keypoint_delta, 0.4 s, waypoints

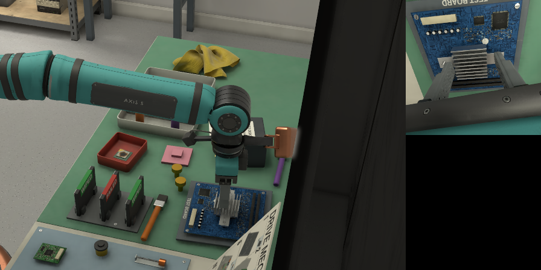R 81 988 1098, -1 100 0, 2 0 100, 64. Camera 1056, 2 60 80, 100 -3 0

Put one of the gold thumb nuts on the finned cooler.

R434492552546499546457499454
